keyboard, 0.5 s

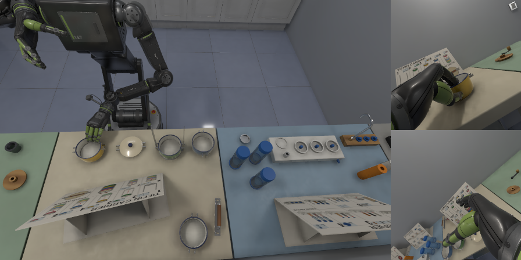R -416 431 513, 89 23 -39, -43 18 -88, 96, tips 15 -12 123, 21 106 124, 4 106 125, -13 107 122, -28 104 102. L -445 873 416, -28 67 -69, 4 73 69, 10, tips 16 -29 124, 21 -55 126, 4 -54 124, -12 -51 122, -28 -70 109. Base. Camera 1764, 6 87 48, 100 -7 0

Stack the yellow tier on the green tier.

L> r38 x10 middle 0 2 0
